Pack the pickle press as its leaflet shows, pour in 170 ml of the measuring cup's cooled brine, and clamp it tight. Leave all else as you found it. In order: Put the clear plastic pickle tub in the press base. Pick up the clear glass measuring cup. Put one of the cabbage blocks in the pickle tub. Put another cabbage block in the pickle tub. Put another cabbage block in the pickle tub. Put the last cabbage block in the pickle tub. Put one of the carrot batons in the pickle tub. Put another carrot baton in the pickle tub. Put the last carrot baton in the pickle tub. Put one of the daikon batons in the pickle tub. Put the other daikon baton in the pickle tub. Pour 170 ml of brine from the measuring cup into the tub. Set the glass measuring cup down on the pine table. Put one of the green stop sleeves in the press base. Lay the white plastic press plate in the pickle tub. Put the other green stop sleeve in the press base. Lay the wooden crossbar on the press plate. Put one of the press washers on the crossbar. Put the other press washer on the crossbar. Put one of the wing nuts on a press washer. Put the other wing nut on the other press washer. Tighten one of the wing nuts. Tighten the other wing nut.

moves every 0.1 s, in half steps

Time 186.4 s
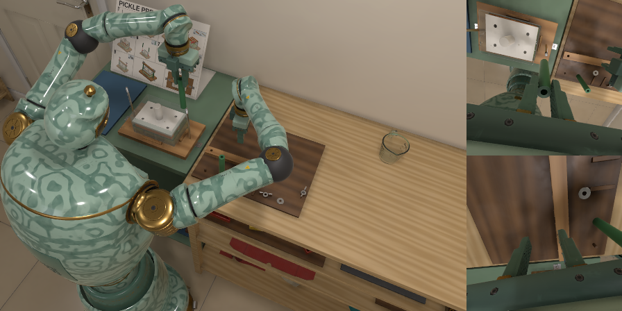C554 R512755456500600500470500405042e529696385 L462705467499600500591501459019e394670476

R534518487500520500500
R515508494
hold
hold
hold
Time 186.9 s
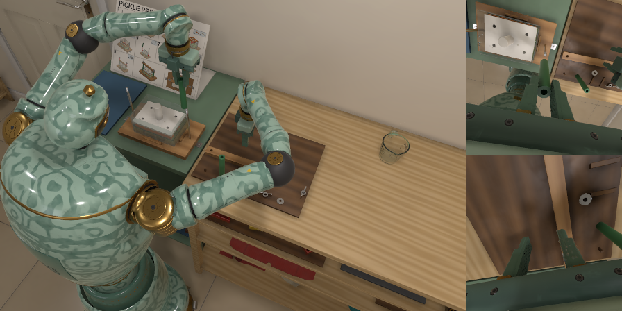C554 R517757454500600500462500408042e530698383 L463705467500600500591500459019e394671476

hold
hold
hold
R499498502
L500498500
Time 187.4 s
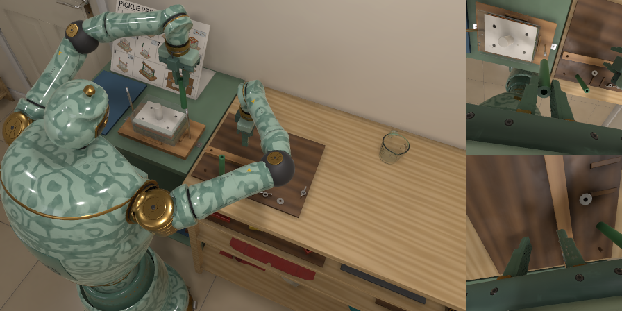C554 R517757454500600500462500408042e530698383 L463705467500600500591500459019e394671476

hold
hold
hold
hold
hold
